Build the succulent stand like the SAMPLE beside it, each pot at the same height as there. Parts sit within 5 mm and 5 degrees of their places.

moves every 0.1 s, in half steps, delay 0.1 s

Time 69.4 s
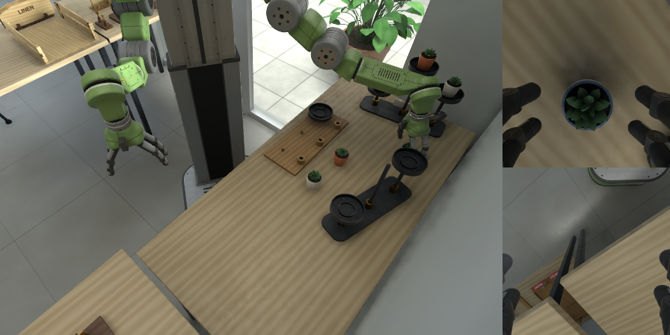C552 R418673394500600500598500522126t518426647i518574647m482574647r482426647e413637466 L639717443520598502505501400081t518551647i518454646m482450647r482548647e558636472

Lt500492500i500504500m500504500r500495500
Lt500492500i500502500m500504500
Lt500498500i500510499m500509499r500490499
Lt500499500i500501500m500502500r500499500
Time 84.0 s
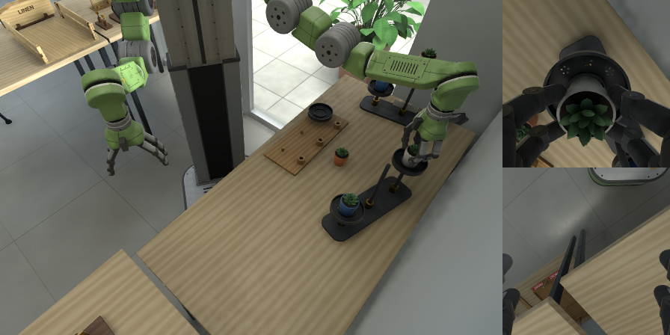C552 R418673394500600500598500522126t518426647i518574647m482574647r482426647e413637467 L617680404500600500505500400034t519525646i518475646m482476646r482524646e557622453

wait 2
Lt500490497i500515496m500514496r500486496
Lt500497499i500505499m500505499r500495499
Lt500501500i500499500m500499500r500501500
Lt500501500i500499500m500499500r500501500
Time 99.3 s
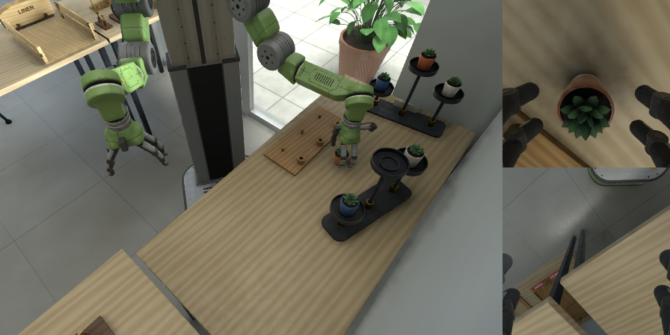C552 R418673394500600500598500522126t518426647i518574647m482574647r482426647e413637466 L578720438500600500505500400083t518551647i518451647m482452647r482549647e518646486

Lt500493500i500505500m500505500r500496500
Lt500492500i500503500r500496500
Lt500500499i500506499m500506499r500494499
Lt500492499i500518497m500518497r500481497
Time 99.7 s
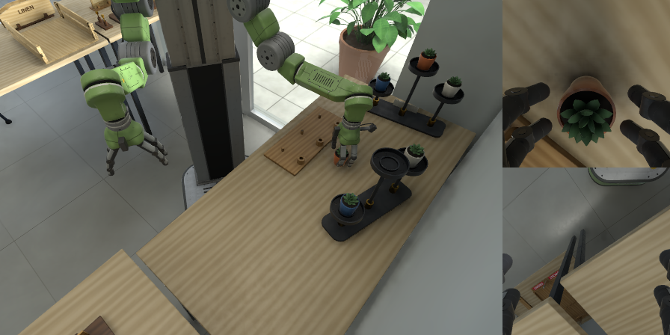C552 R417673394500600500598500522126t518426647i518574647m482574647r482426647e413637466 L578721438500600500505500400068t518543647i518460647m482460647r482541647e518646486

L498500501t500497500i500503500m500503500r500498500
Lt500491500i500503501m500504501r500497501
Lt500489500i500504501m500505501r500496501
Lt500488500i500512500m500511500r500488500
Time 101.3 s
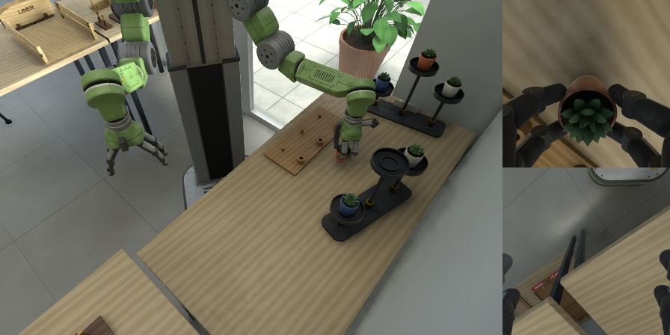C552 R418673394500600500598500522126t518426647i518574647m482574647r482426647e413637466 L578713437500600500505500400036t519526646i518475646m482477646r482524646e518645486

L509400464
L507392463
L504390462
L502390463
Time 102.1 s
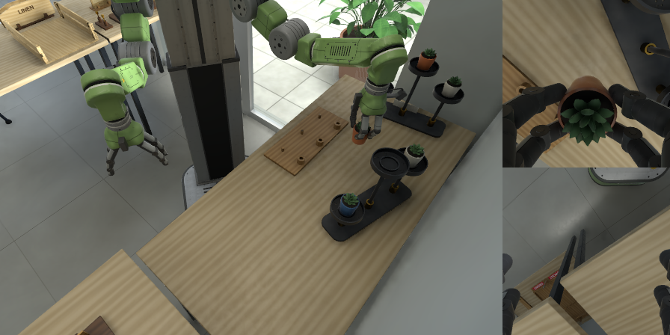C552 R418673394500600500598500522126t518426647i518574647m482574647r482426647e413637466 L581671421500600500505500400036t519526646i518475646m482477646r482524646e528628474

L519422426e541432438
L526440416e544440431
L531462413
L532488420
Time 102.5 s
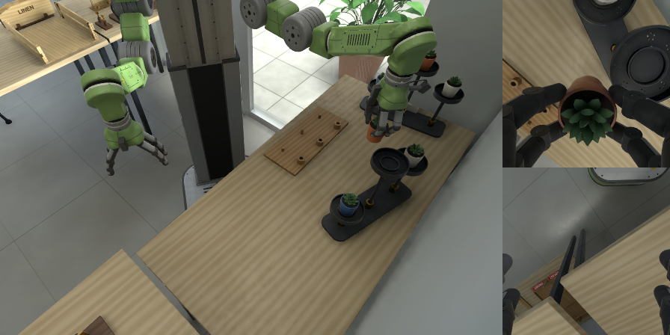C552 R417673394500600500598500522126t518426647i518574647m482574647r482426647e413637466 L585655405500600500505500400036t519526646i518475646m482477646r482524646e537614461

L529506432
L523516451
L515518471
L505510488
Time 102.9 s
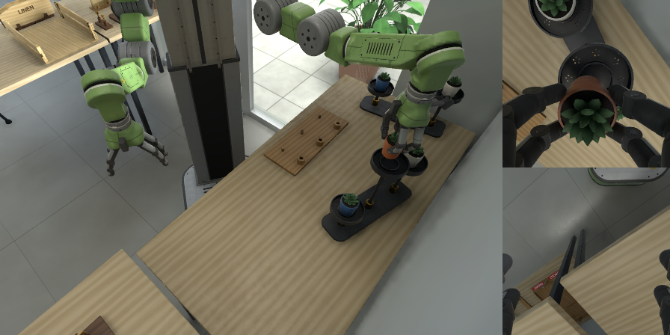C552 R418673394500600500598500522126t518426647i518574647m482574647r482426647e413637466 L591655390499600501505501400036t519526646i518475646m482477646r482524646e545611449

hold
L497498504
hold
L498502501
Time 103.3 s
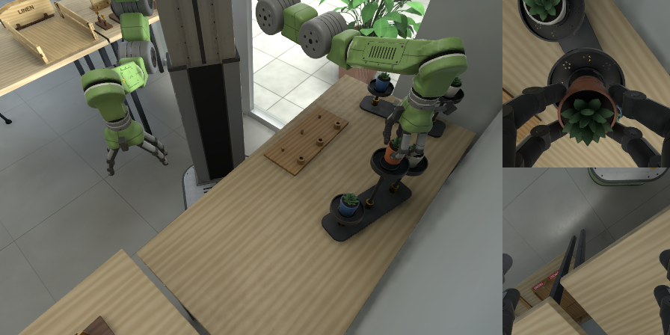C552 R418673394500600500598500522126t518426647i518574647m482574647r482426647e413637467 L592656389500600500505500400036t519526646i518475646m482477646r482524646e545611448

L498510501t499487496i501520493m501518494r501481494
L497516504
L497520504
L497520504
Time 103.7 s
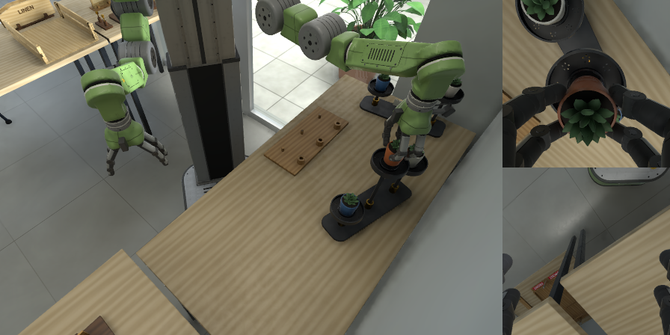C552 R418673394500600500598500522126t518426647i518574647m482574647r482426647e413637466 L592659389500600500505500400036t519526646i518475646m482477646r482524646e545613448

L497518504
L497514504i501520494m501518494r501481494
Li501520494m501518494r501481494
Li501520494m501518494r501481494
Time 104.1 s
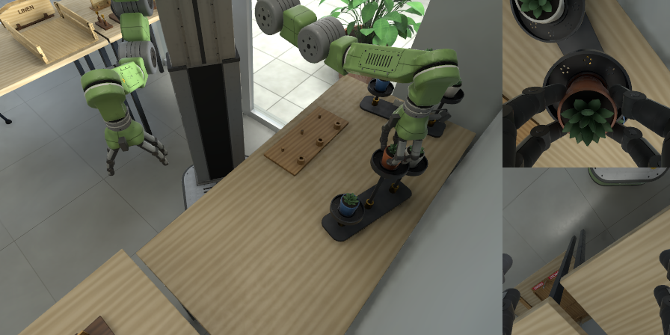C552 R418673394500600500598500522126t518426647i518574647m482574647r482426647e413637466 L592663389500600500505500400036t519526646i518475646m482477646r482524646e545615448

Li501520494m501518494r501481494
Li501520494m501518494r501481494
Lt500492498i501512497m501511497r501489497
Lt500499500i500502500m500502500r500498500
Lt500501500i500499500m500499500r500501500
Lt500501500i500499500m500499500r500501500
L499500503t500502500i500498500m500498500r500501500
Lt500502500i500498500m500498500r500502500
Lt500508500i500492500m500490500r500509500
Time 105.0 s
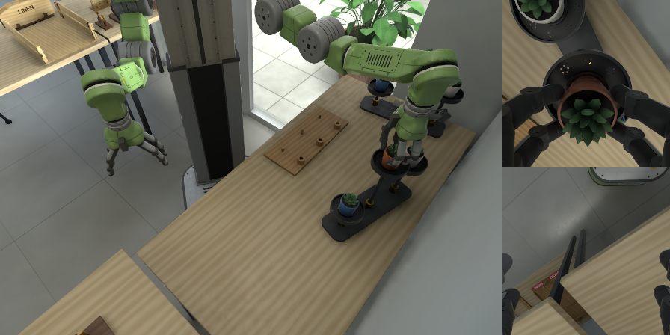C552 R418673394500600500598500522126t518426647i518574647m482574647r482426647e413637466 L592663389500600500505500400040t519529647i518472647m482475646r482527647e545615448

Lt499513500i500487500m500485500r500515500
L496490502t499514500i500485500m500483500r500516500
L496470502
L498448501t500504500
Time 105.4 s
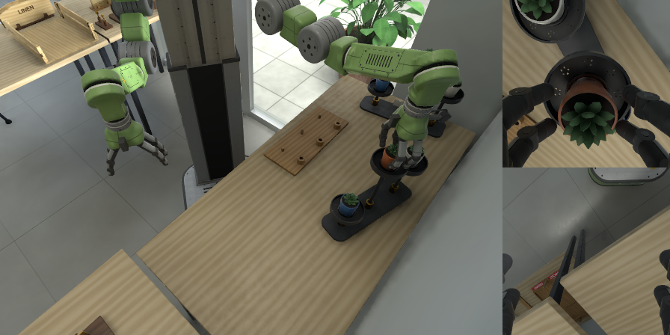C552 R418673394500600500598500522126t518426647i518574647m482574647r482426647e413637466 L592662389500600500505500400064t518541647i518461647m482461647r482539647e545615448

L498428501
L497414504
L497406504
L499410503
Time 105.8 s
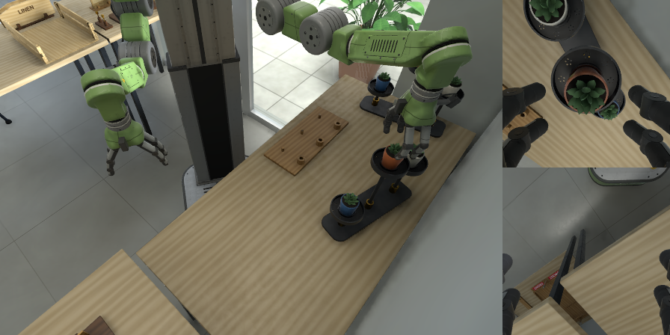C552 R418673394500600500598500522126t518426647i518574647m482574647r482426647e413637466 L592649389500600500505500400073t518545647i518456647m482455647r482545647e545607448

L498424501
L498446501
L496474502
hold
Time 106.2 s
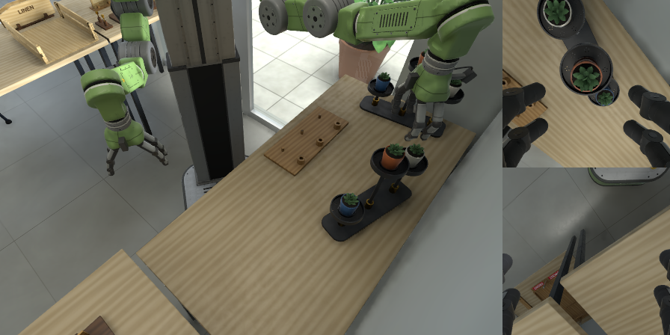C552 R418673394500600500598500522126t518426647i518574647m482574647r482426647e413637466 L592633389500600500505500400073t518545647i518456647m482455647r482545647e546595447

L499498503
L499498503
hold
hold
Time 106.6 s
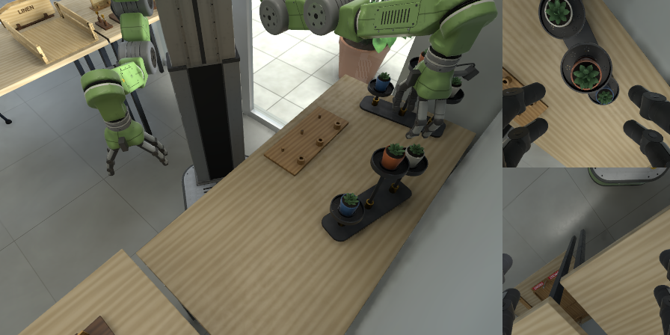C552 R418673394500600500598500522126t518426647i518574647m482574647r482426647e413637466 L592633389500600500505500400073t518545647i518456647m482455647r482545647e546594447

hold
hold
hold
hold
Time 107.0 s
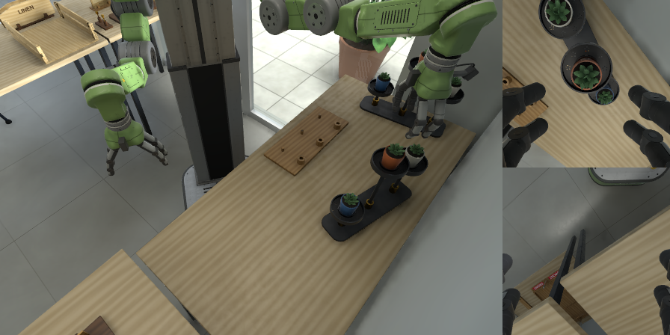C552 R418673394500600500598500522126t518426647i518574647m482574647r482426647e413637466 L592633389500600500505500400073t518545647i518456647m482455647r482545647e546595447

hold
hold
hold
hold
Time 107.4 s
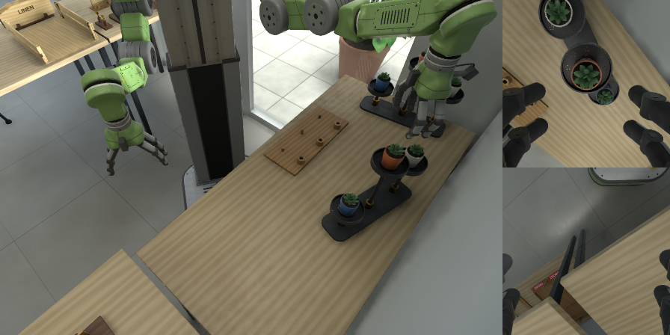C552 R418673394500600500598500522126t518426647i518574647m482574647r482426647e413637466 L592633389500600500505500400073t518545647i518456647m482455647r482545647e546595447

done
